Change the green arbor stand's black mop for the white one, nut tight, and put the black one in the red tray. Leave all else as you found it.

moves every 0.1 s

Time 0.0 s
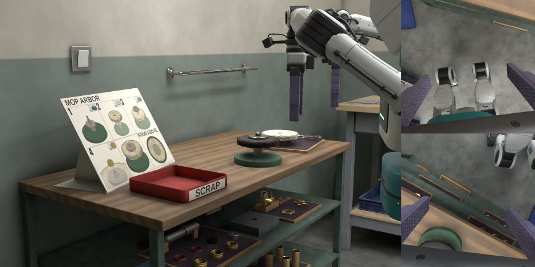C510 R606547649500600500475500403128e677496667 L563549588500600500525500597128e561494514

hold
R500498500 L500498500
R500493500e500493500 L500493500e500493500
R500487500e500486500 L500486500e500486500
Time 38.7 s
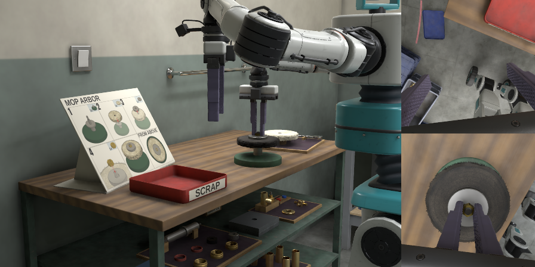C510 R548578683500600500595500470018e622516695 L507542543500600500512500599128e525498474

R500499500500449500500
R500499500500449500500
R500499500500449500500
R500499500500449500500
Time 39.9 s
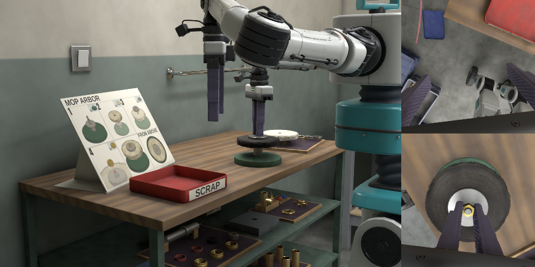C510 R548578683500600500458500591018e622513696 L507542543500600500512500599128e525498474

R500499501500449500500
R500499501500449500500
R500499501500450500500
R500499501500450500500
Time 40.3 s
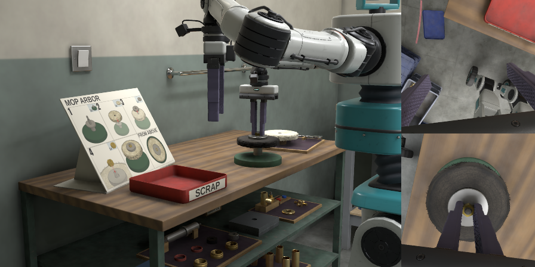C510 R548578683500600500407500536018e622512696 L507542543500600500512500599128e525498474

R500499501500449500500
R500499501501449500500
R500499501501449500500
R500499501500449500500
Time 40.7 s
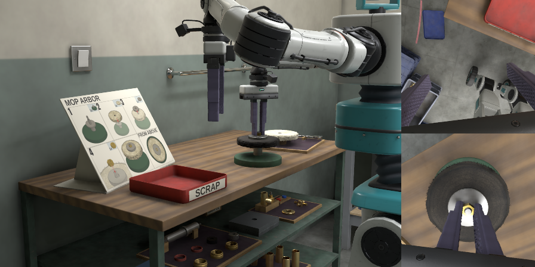C510 R548578683500600500408500461018e622511696 L507542543500600500512500599128e525498474

R500499501500449500500
R500499501501449500500
R500499501501450500500
R500499501500453500500
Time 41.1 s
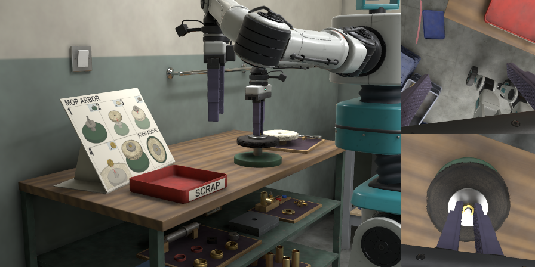C510 R548578683500600500461500408018e622511696 L507542543500600500512500599128e525498474

R499499500500470500500
hold
hold
hold
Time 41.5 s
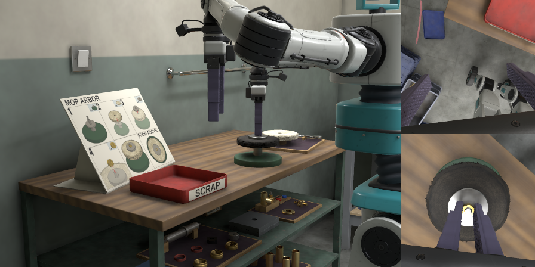C510 R548578683500600500486500401018e622510696 L507542543500600500512500599128e525498474

R500500500500500501511
hold
hold
hold
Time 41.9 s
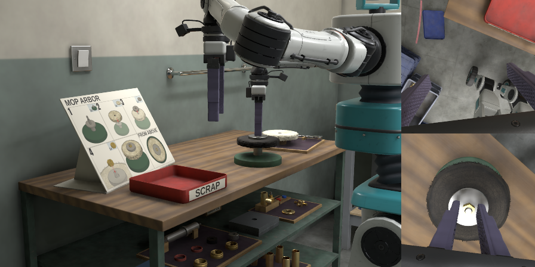C510 R548578683500600500486500401029e623510696 L507542543500600500512500599128e525498474

R500500500
hold
R500500500500512499500
R500500500500533499500
R500500499500548500500
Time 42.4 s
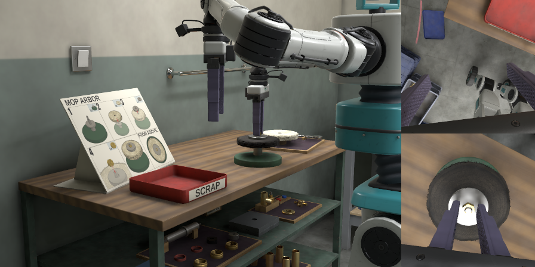C510 R548578683500600500455500411029e622511696 L507542543500600500512500599128e525498474

R500500500500553500500
R500500500500554500500e499497500
R500500500500553500500
R500500500500553500500
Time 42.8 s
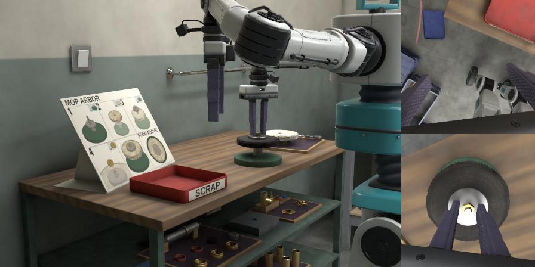C510 R548578683500600500404500470029e622510696 L507542543500600500512500599128e525497474

R500500500500553500500
R500500500500553500500
R500500500500553500500
R500500500500554500500
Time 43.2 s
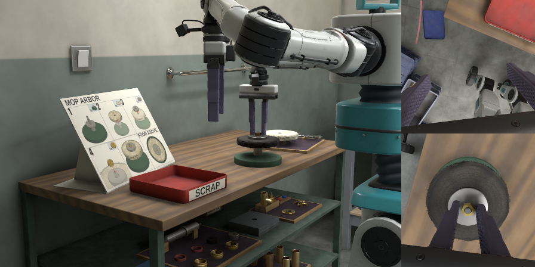C510 R548578683500600500412500548029e622511696 L507542543500600500512500599128e525498474

R500500500500554501500
R500500500500553501500
R500500500500553500500
R500500500500553500500
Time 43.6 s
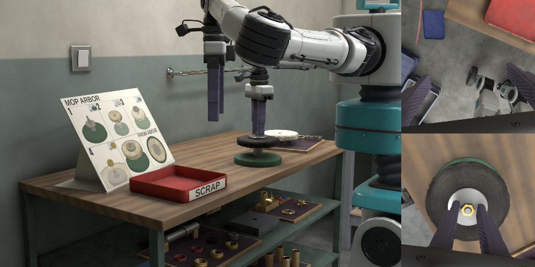C510 R548578683500600500475500597029e622512696 L507542543500600500512500599128e525498474

R500500500500553500500
R500500500500553500500
R500501500500553500500
R500500500500553500500
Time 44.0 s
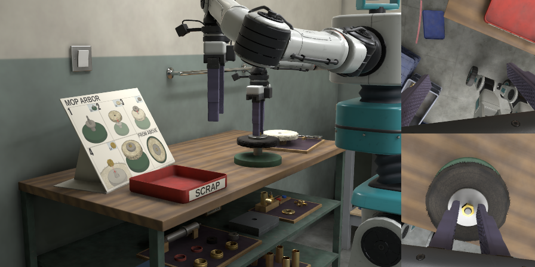C510 R548578683500600500552500585029e622514696 L507542543500600500512500599128e525498474

R500500500500553500500
R500500500500553500500
R500500500500554500500
R500500500500554500500
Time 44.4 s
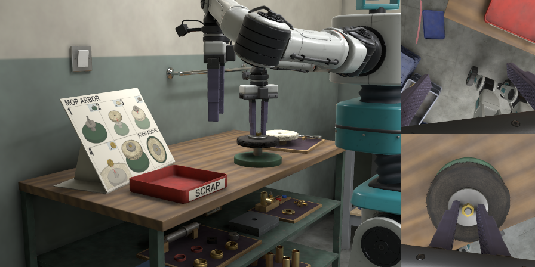C510 R548578683500600500598500521029e622515695 L507542543500600500512500599128e525498474

R500500500500553500500
R500500500500553500500
R500500499500553500500
R500500499500541500500
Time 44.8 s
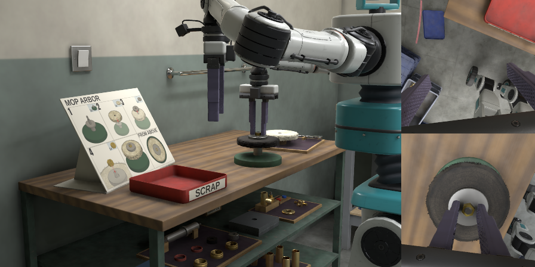C510 R548578683500600500584500446029e622517695 L507542543500600500512500599128e525498474

R500500500500520500500
hold
hold
R500500500500499500471
hold
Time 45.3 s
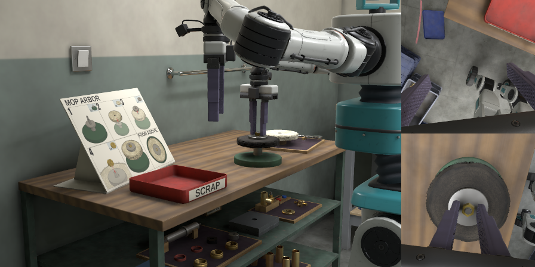C510 R548578683500600500579500438029e622518695 L507542543500600500512500599128e525498474

hold
hold
hold
hold
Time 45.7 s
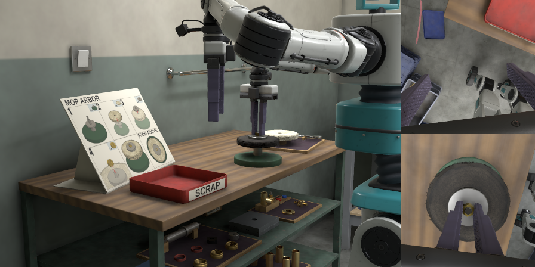C510 R548578683500600500579500439018e622518695 L507542543500600500512500599128e525498474

R500500500500488500500
R500500500500467500500
R500500500500452500500
R500500500500447500500
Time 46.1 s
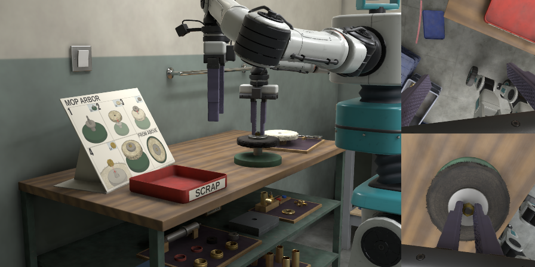C510 R548578683500600500597500477018e622517695 L507542543500600500512500599128e525498474

R500500500500447500500
R500500500500447500500
R500500500500447500500
R500500500500447500500
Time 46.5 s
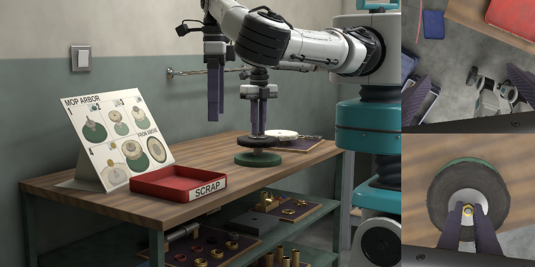C510 R548578683500600500584500554018e622515695 L507542543500600500512500599128e525498474

R500500500500447500500
R500500500500447500500
R500500500500447500500
R500500500500446500500e500493501
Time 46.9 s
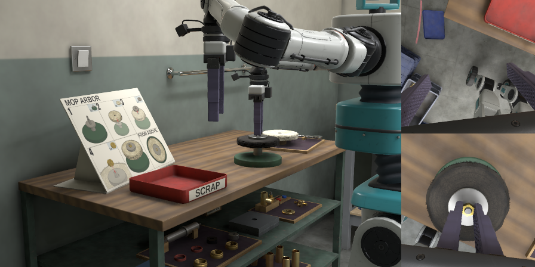C510 R548578683500600500520500598018e622514696 L507542543500600500512500599128e525498474

R500500500500446500500
R500500500500447500500
R500500500500447500500
R500500500500447500500
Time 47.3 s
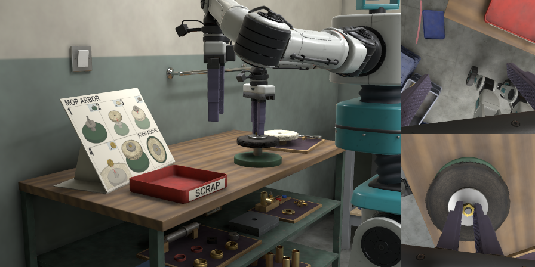C510 R548577683500600500443500582018e622512696 L507542543500600500512500599128e525498474

R500500500500447500500
R500500500500447501500
R500500500500447501500
R500500500500446500500
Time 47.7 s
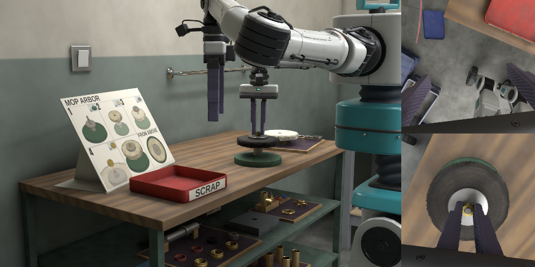C510 R548577683500600500401500516018e622511696 L507542543500600500512500599128e525498474

R500500500500446500500
R500500500500447500500
R500500500500447500500
R500500500500447500500
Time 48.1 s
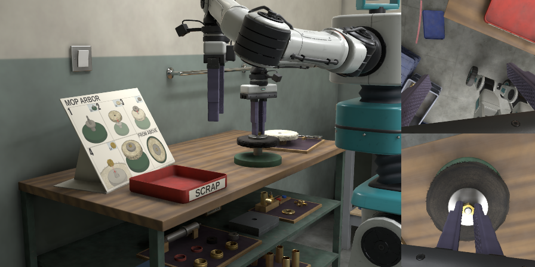C510 R548577683500600500420500439018e622511696 L507542543500600500512500599128e525498474

R500500500500447500500
R500500500500447500500
R500500500500459500500
R500500500500480500500
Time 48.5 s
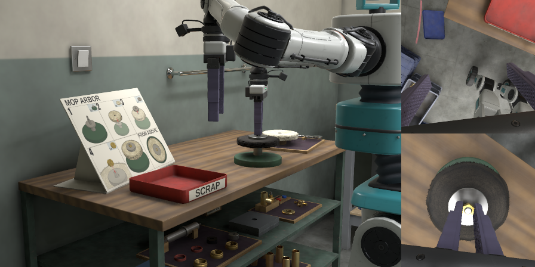C510 R548577683500600500481500402018e622510696 L507542543500600500512500599128e525498474

hold
hold
R500500500500500500511
hold
hold
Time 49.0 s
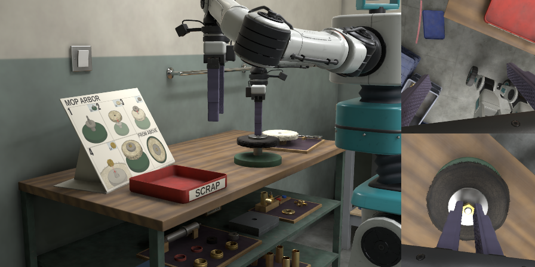C510 R548577683500600500486500401024e622510696 L507542543500600500512500599128e525498474

hold
R500500500500504500500
R500500500500522500500
R500500500500542500500
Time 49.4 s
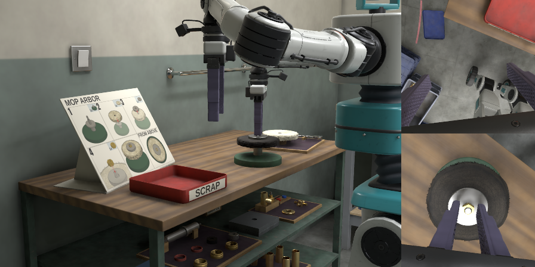C510 R548577683500600500472500404029e622510696 L507542543500600500512500599128e525498474

R500500500500552500500
R500500500500553500500
R500500500500553500500
R500500500500553500500
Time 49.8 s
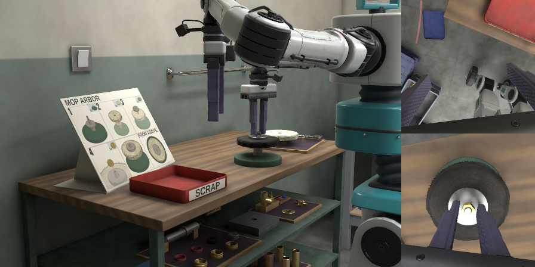C510 R548577683500600500412500452029e622511696 L507542543500600500512500599128e525498474

R500500500500553500500
R500500500500553500500e499498500
R500500500500553500500
R500500500500554500500
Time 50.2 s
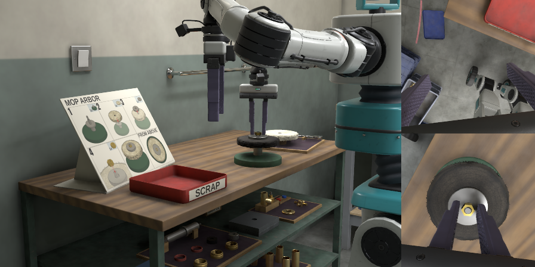C510 R548577683500600500405500530029e622511696 L507542543500600500512500599128e525498474

R500500500500554500500
R500500500500553500500
R500500500500553500500
R500500500500553500500
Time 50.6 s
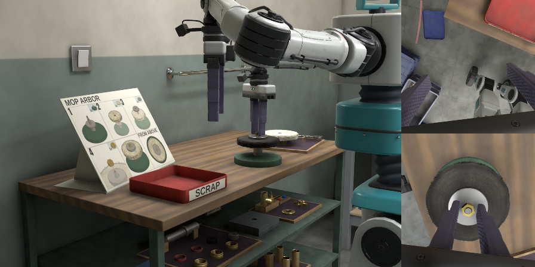C510 R548577683500600500456500590029e622512696 L507542543500600500512500599128e525498474

R500500500500553501500
R500500500500553501500
R500500500500553500500
R500500500500553499500
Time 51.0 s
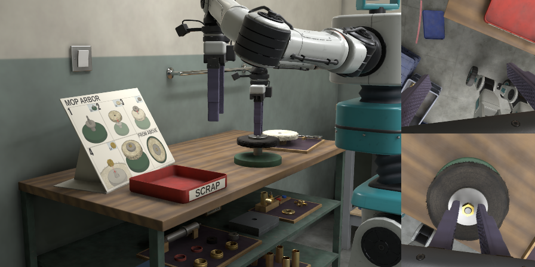C510 R548577683500600500534500594029e622513696 L507542543500600500512500599128e525498474

R500500500500553500500
R500500500500554500500
R500500500500554500500
R500500500500553500500
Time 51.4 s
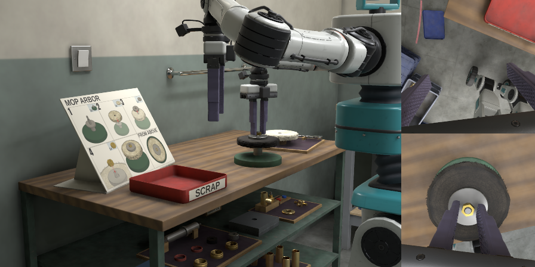C510 R548577683500600500592500540029e622515695 L507542543500600500512500599128e525498474

R500500500500553500500
R500500500500553500500
R500500500500553500500
R500500500500549500500
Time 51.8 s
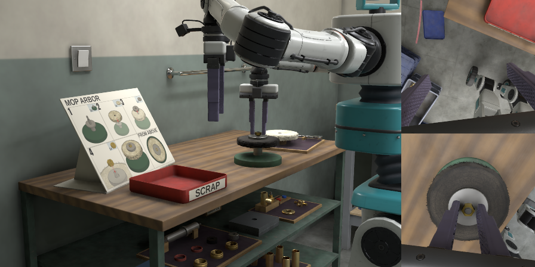C510 R548577683500600500593500462029e622517695 L507542543500600500512500599128e525498474

R500501500500531500500
hold
hold
R500499500500500500471
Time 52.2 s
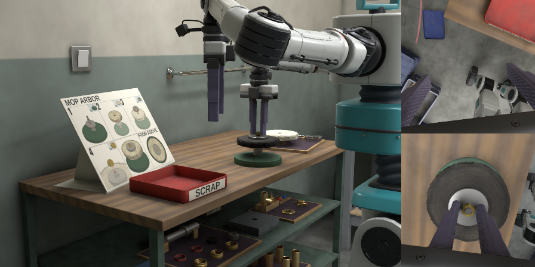C510 R548577683500600500579500438029e622517695 L507542543500600500512500599128e525498474

hold
R500500500
hold
hold
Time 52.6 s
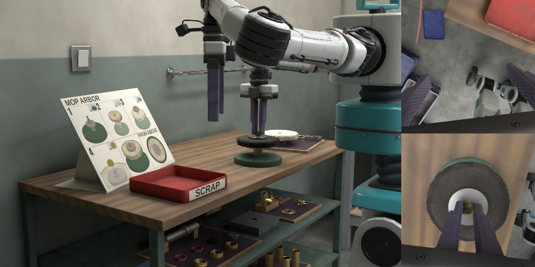C510 R548577683500600500579500438018e622517695 L507542543500600500512500599128e525498474

hold
R500500500500496500500
R500500500500477500500
R500500500500458500500
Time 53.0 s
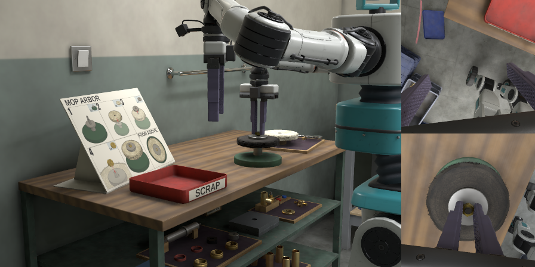C510 R548577683500600500591500459018e622517695 L507542543500600500512500599128e525498474

R500500500500449500500
R500500500500447500500
R500500500500447500500
R500500500500447500500
